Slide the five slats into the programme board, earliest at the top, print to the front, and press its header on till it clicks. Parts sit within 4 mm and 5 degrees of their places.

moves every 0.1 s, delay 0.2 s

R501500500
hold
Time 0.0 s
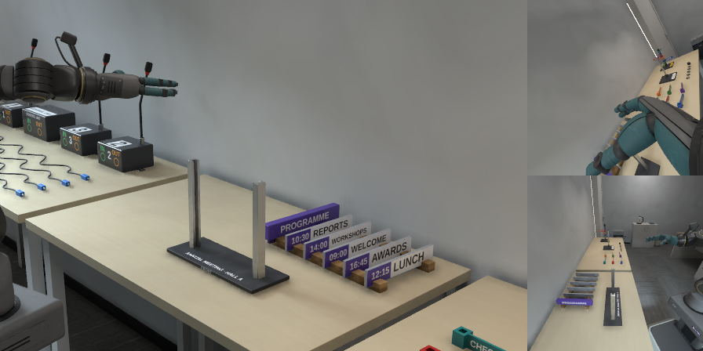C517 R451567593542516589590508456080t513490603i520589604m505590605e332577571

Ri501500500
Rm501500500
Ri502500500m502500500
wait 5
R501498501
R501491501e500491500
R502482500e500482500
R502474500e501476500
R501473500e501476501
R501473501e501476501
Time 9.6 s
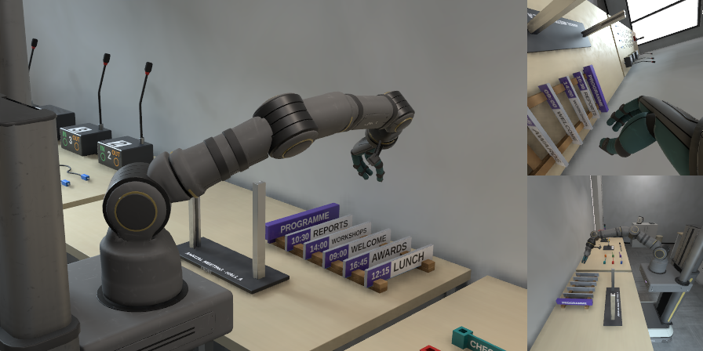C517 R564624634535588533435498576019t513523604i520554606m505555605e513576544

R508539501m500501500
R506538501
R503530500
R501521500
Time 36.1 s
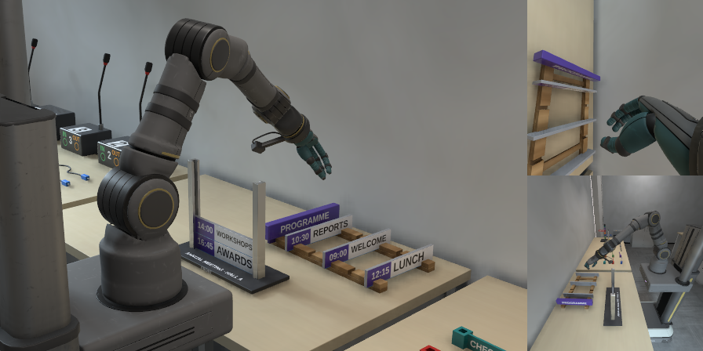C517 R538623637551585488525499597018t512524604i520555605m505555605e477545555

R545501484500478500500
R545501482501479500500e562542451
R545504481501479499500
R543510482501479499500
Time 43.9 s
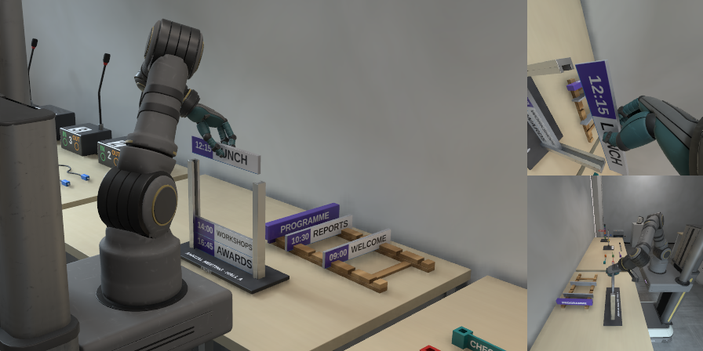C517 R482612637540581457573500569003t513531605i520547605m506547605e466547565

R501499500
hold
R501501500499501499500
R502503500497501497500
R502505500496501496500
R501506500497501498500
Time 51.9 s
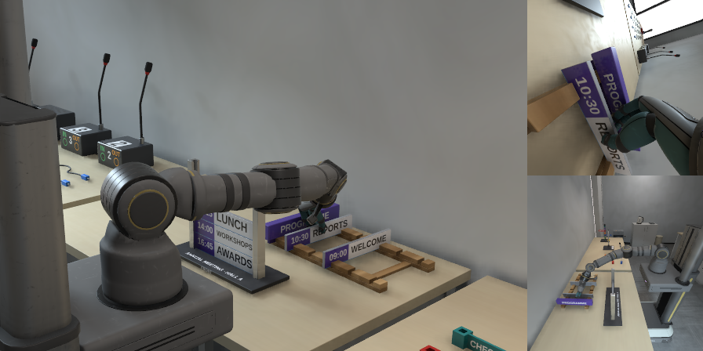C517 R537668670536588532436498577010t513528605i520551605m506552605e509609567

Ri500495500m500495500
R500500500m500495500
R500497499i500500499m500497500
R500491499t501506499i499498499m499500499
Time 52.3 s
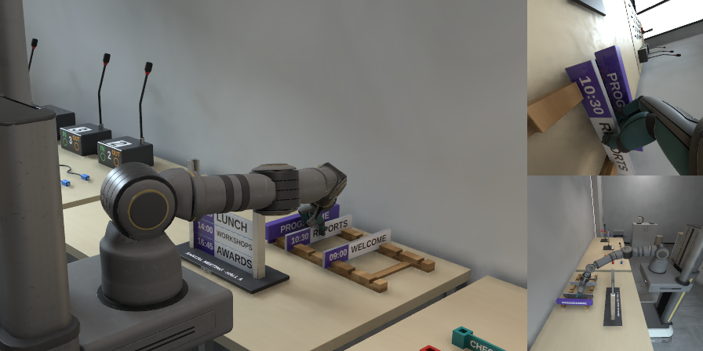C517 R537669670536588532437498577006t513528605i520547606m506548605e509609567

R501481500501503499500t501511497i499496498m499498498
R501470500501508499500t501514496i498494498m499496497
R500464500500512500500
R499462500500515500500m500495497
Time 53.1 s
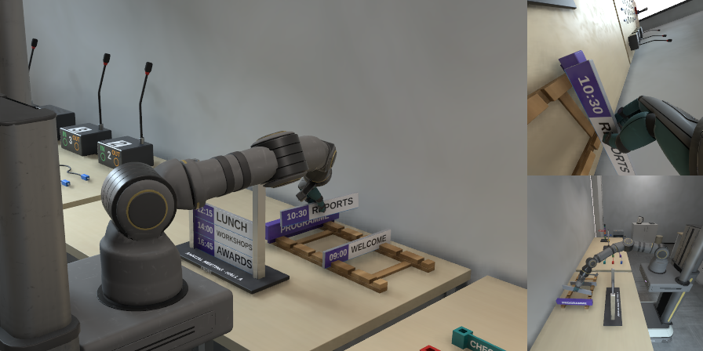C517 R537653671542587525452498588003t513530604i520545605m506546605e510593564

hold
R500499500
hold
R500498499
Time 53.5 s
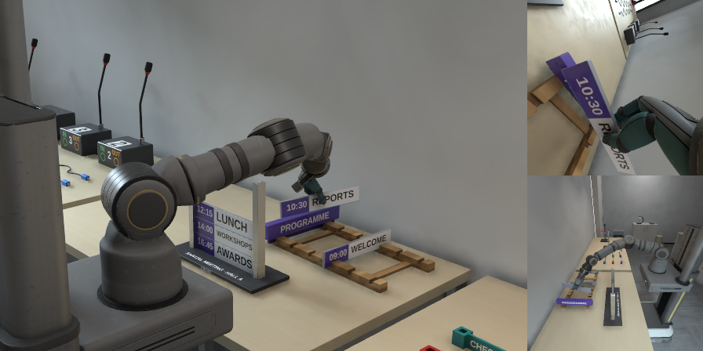C517 R537649671543587523456498590003t513530604i520545605m506546605e510589564

R500493500
R500486500500502501500
R500473500500506501500
R500461500501511500500
R499453500501516500500e484463501
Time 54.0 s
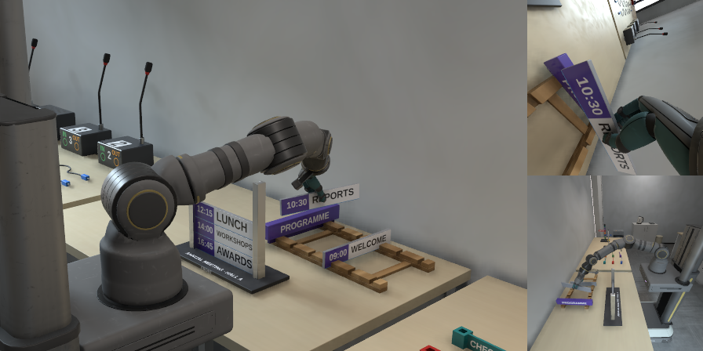C517 R537648671543587523456498590003t513530604i520545605m506546605e509587564

R497451499501519500500e479461502
R495451497500521500500
R491451495500521500500
R485453491501522501500
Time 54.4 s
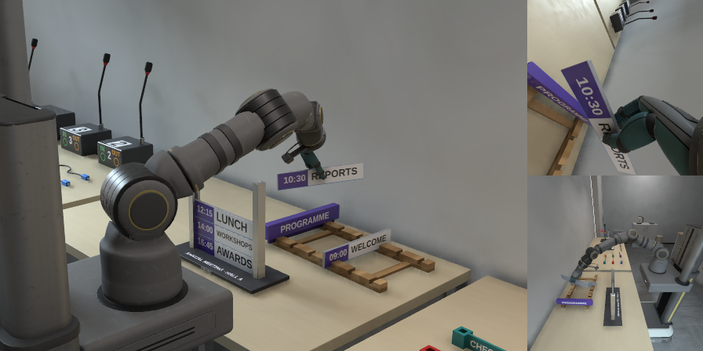C517 R537634671546587517471497596003t512530604i520545605m506546605e504575564

R479458488501522501500
R472466483501521501500
R466474480500521500500
R462484477501521500500
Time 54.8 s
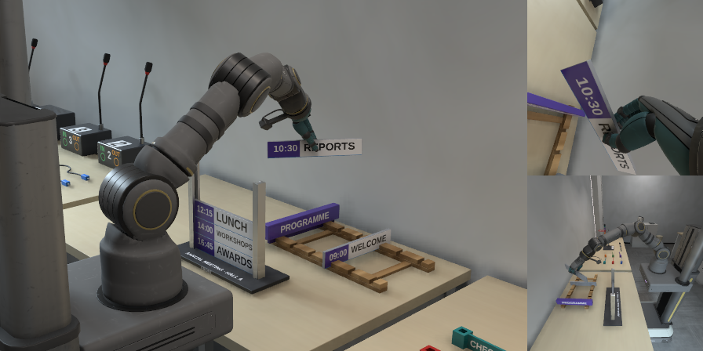C517 R533616668548587505498496600003t512530604i520545605m506546605e492560564

R460491475501522500500e470479492
R460497474501522501500
R459499475500522501500
R459500475500521501500
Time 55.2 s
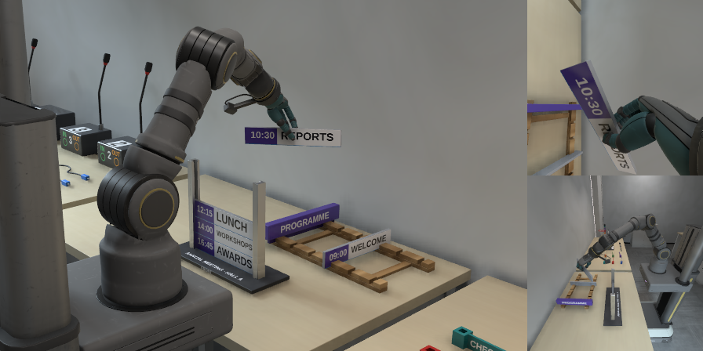C517 R518607659548587491529495596003t512530604i520545605m506546605e479549561

R459500475500521501500
R459500475500521501500
R459502475500521501500
R460507476500519501500i498495498m499495498
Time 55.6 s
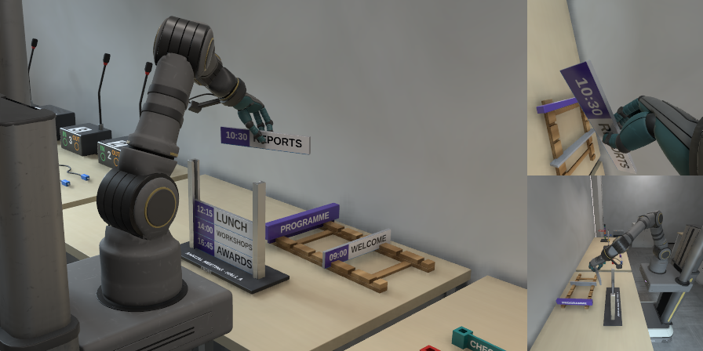C517 R504606650543588480551494586003t512530604i520545605m506546605e470545559

R464510478500516501500
R475513484499510501500
R486513490499505501500
R495509496
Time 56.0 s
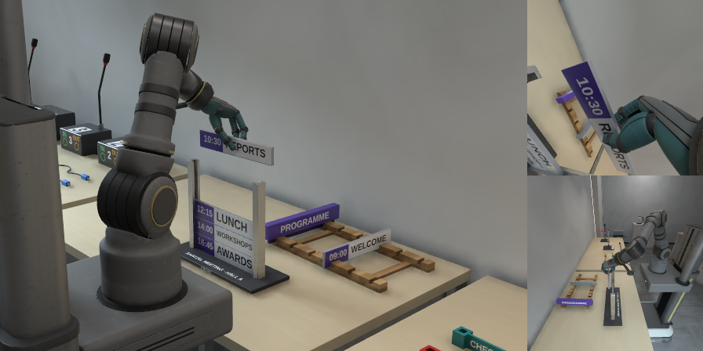C517 R488608640536588471572493569003t512530604i520545605m506546605e465544559

hold
hold
hold
R501500499
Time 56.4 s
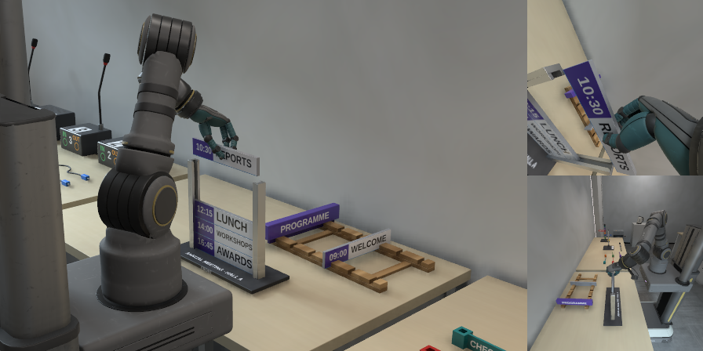C517 R483612637534588468576494565003t512530604i520545605m505546605e464544560

hold
R501502500498499499500
R501504500496499498500
R500506501496499498500
R500507500
R500506500
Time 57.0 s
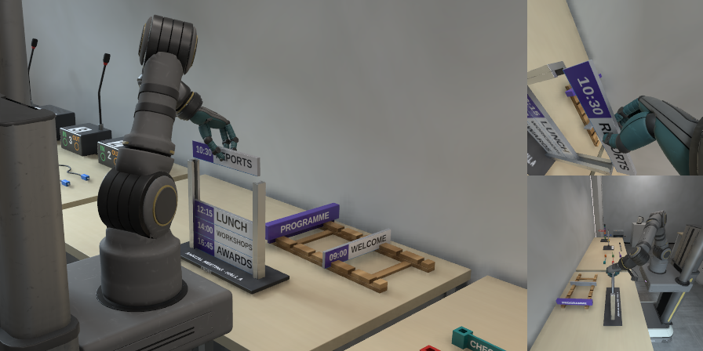C517 R483613637535587465576495565003t512530604i520545605m505546605e464545562

R500506500
R500505501
R501505500
R501505499501500501500
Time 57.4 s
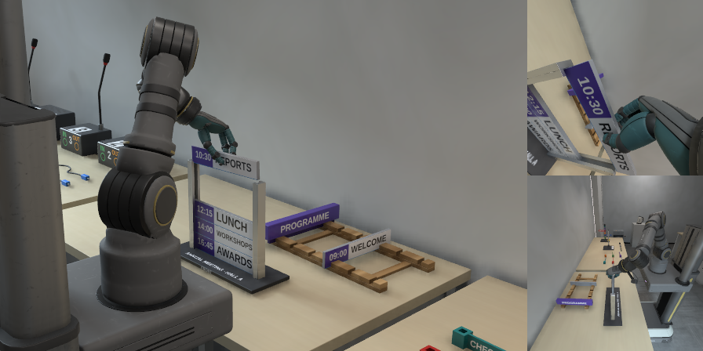C517 R482616637536586465575496566003t512530604i520545605m505546605e465546563

R501504499
R501502500501500501500
hold
hold
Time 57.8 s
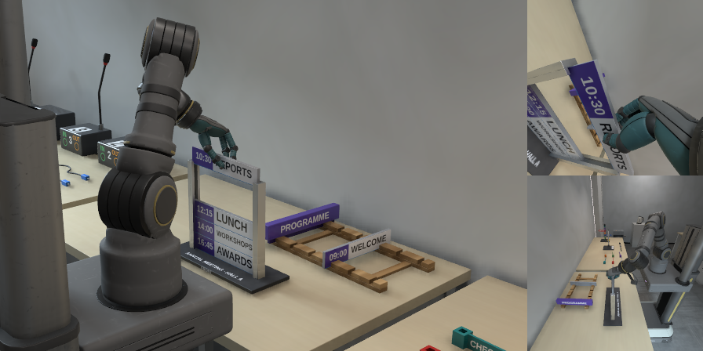C517 R483618637535587465575496566003t512530604i519545605m505546605e465546564

hold
R500504500500500498500
R500509500499500497500
R500517499
R500523500
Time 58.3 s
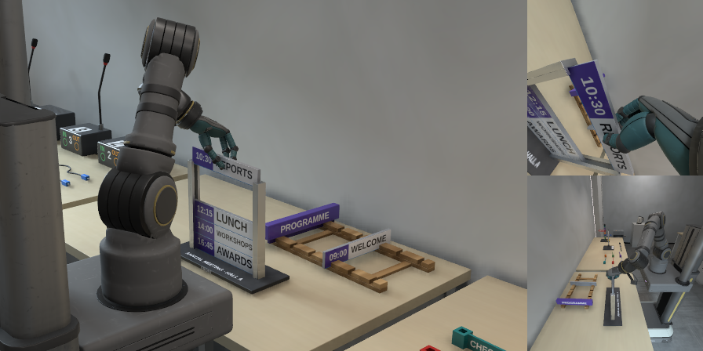C517 R483618637536587466575495566003t512530604i519545605m505546605e465546564

R501530500
R501536500e507513517
R501533500
R501527499
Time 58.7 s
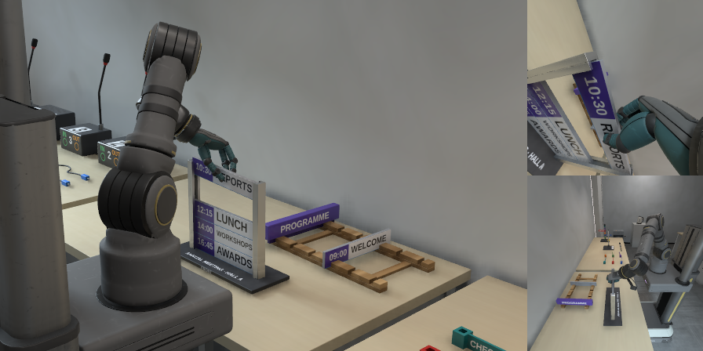C517 R483625637537586465575494566003t512530604i519545605m505546605e466549568

R501518499
R501511500t501509497i500496499
R501506500t500503499i500499499m500498499
R501504500t500499500i500501500m500501500
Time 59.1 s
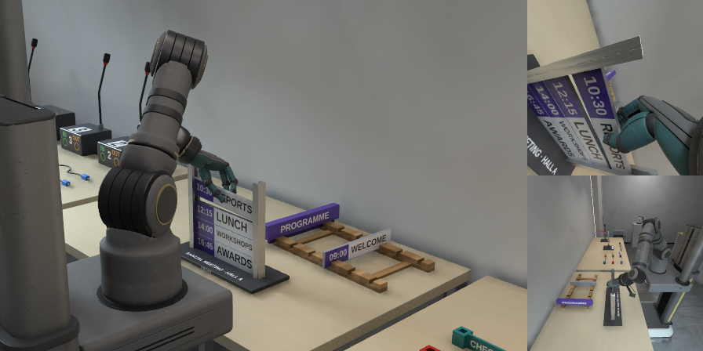C517 R483637637537586465575494566003t512530604i519545605m505546605e467553573

Rt500499500m500502500
Rt500498500i499502500m500502500
Rt500498500i500503500m500503500
Rt500497500i500503500m500503500
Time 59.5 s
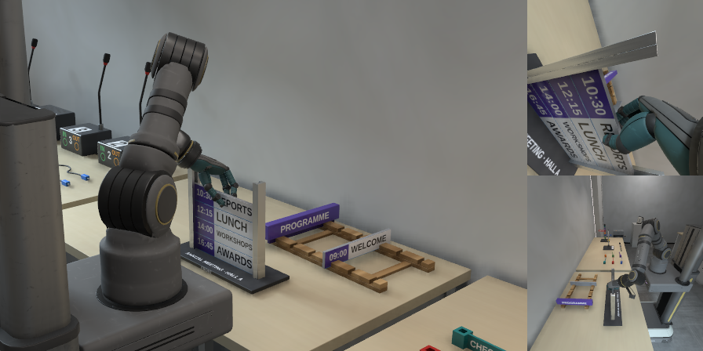C517 R483639637537586465575494566006t512528604i520547605m505548605e468554574

Ri500504500m500504500
Rt501500500i500503500
Ri500503500
R501499499
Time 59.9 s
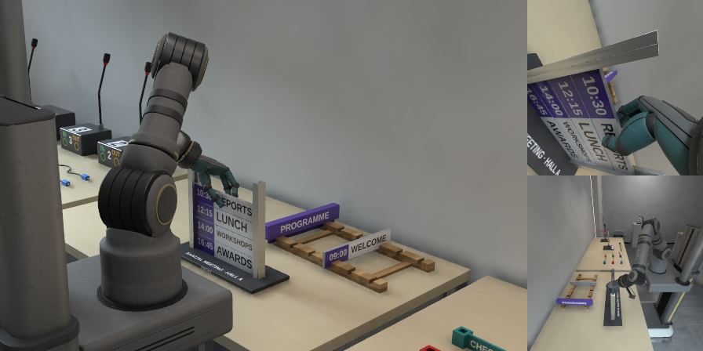C517 R483639637537586465575494566012t511525604i520550605m505551605e468554574

hold
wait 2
R501493499t501498500i500502500m500502500
R501484499
R502469500500499500500t500498500
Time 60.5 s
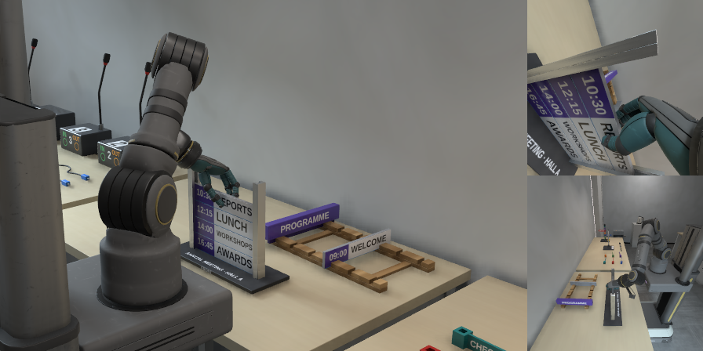C517 R483639637537586465575494566014t512526604i520553605m505553605e468554574

R505457501500496500500
R511450504500490500500
R519449507499484500500
R530456512499480500500
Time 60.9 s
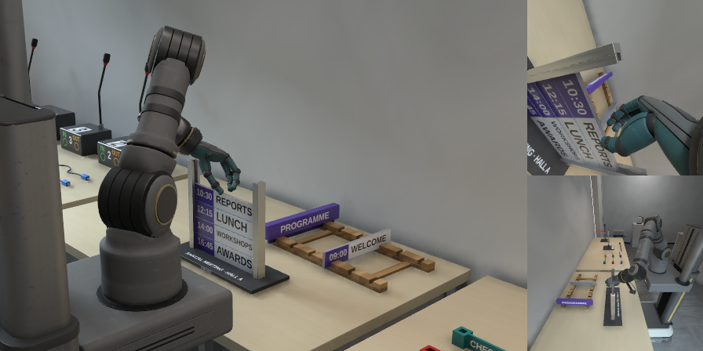C517 R483629637538586466574494567017t513524604i520554605m505555605e467549569

R540466516499479501500
R547479519500478501500
R551489520500478501500
R554495518500478500500
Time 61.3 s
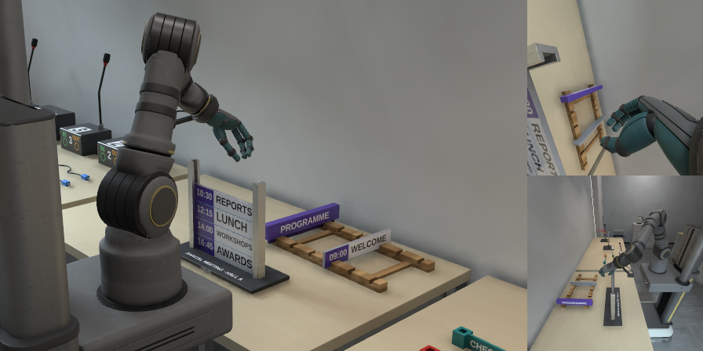C517 R493613642545586474556495582018t513524604i520555605m505555605e467543558

R556499514500478500500
R557500509500478501500e530508494
R557501504500478501500e536511491
R558501499500478501500e542515487
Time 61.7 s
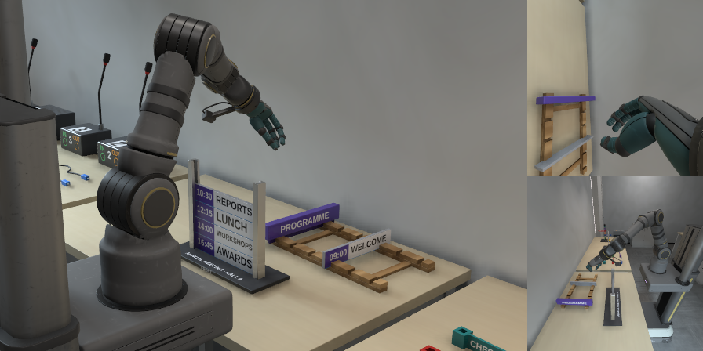C517 R513610649550586487531496595018t513524604i520555605m505555605e473544556

R558501495500478500500e548522483
R557504492500478500500
R555509491500478500500
R548522491500477500500
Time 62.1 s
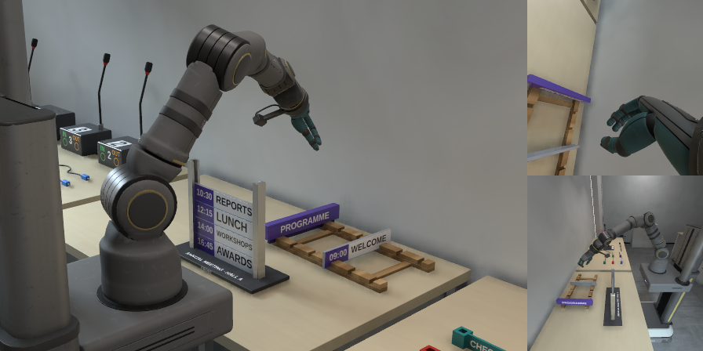C517 R535610650550587501502497600018t513524604i520555605m505555605e489550551

R539536492500477500500
R527548494500477500500
R516554496499478500500
R508556497499478500500
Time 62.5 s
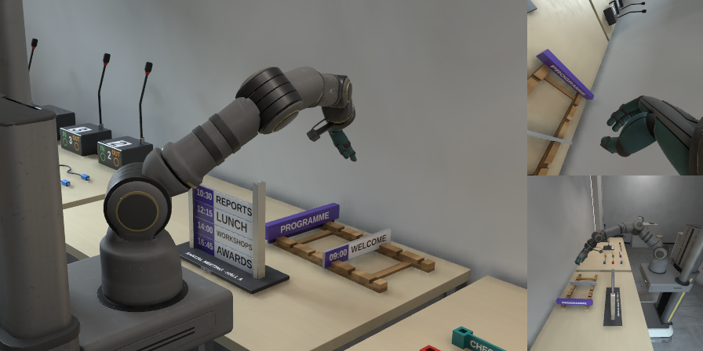C517 R551615648548587513477497597018t513524604i520555605m505555605e508567545

R503556498499478500500
R501555499500481500500
R500551500500485500500
R500539500500491500500
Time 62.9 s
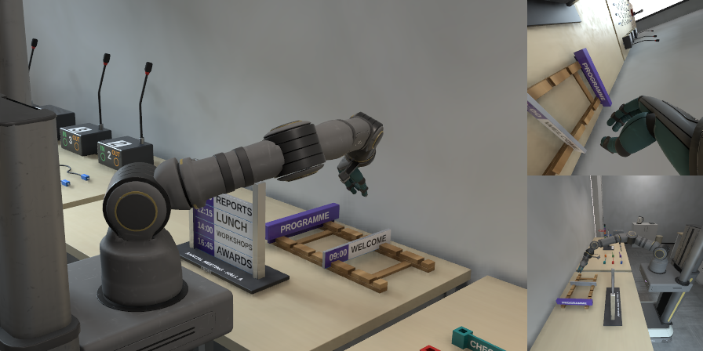C517 R558638647540587527447498585018t513524604i520555605m505555605e517587545

R500526500
R500512499
R500504499
hold
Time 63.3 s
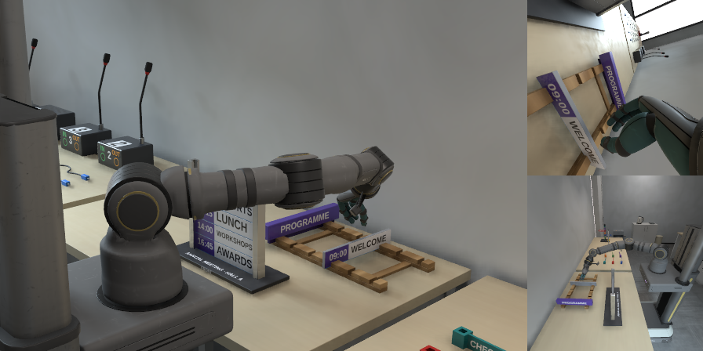C517 R558653647536587533436498577018t513524604i520555605m505555605e518600548

hold
R500505500
R500513499
R500525499
R500532499499501500500t500502500i500498500m500498500
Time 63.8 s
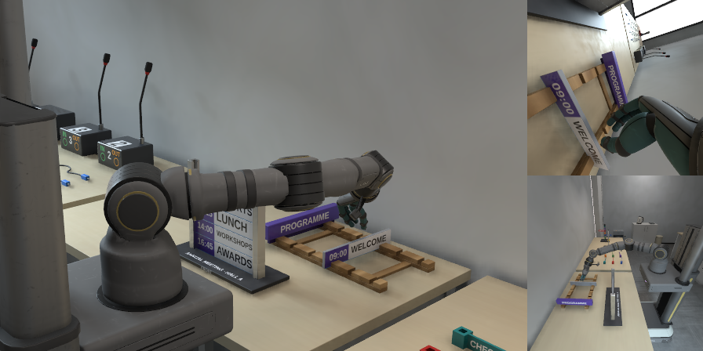C517 R558655647536587532436498577018t513524604i520555605m505555605e518600548

R500530500t500505500i500496500m500495500
R500521500i500496500
R500511499t500504500i500495500m500495500
Rt500504500i500495500m500495500
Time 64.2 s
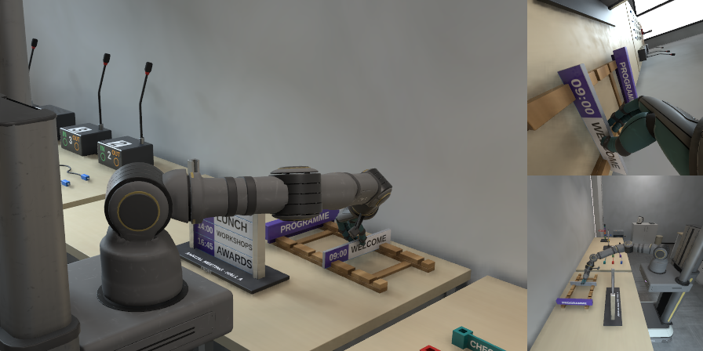C517 R558666647536588532437499577014t513526604i520553605m505553605e517606550

Rt500504500i500495500m500495500
Rt500501500i500495500m500499500
Ri500499499m500499499
R500497500t501507498i500498499m500497498
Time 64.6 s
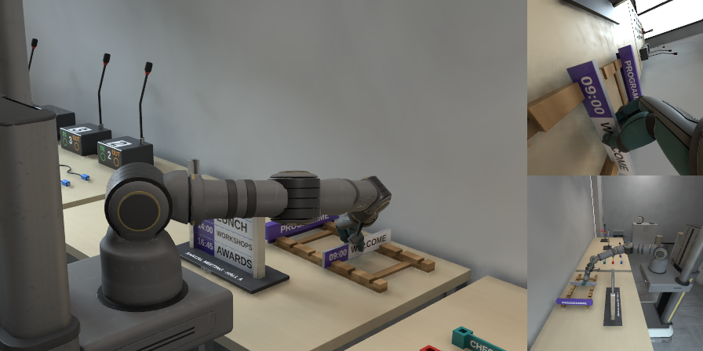C517 R558669646536588531437499577006t513529605i520548606m506548606e517607550

R500491500t501512496i499497498m499495498
R500481500501503500500t501514495i499495498m499494497e503490493
R500470500501507500500t501512496e504481488
R500464500501512500500i499494498
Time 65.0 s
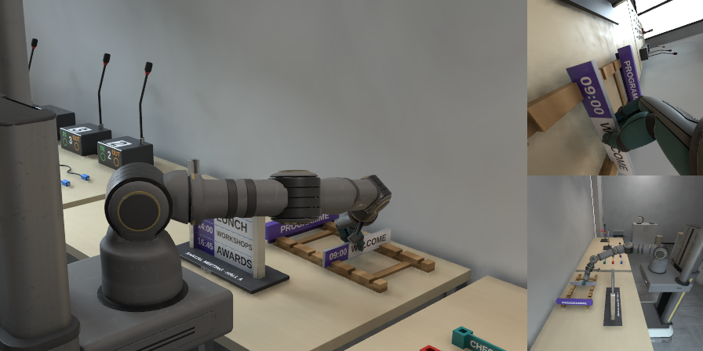C517 R558668646536588531437499577004t513530604i520547605m506547605e517606550

R499462501500515500500
R499468500500513500500
R500475500500509500500
R500485500501505500500
